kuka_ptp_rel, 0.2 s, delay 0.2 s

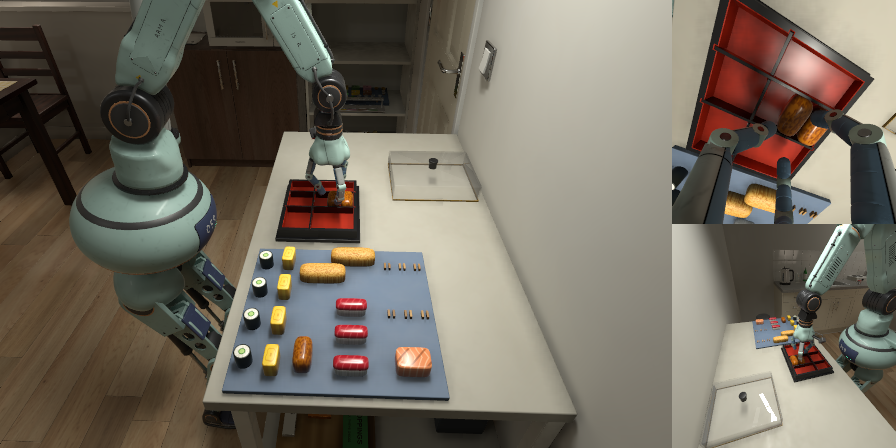R joints -4 20 124 -1 29 7, 383 28 70, 0 0 -100, 100 -4 0, 54, tips 0 -19 147, 37 21 147, -38 22 147. Torso joints 291. Base. Camera 424 -834 641, -2 79 -62, 100 3 0

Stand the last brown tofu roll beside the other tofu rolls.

PTP_REL {A1 6.30, A2 -0.09, A3 0.23, A4 1.53, A5 -0.08, A6 -7.59}
GRIP(55.8)
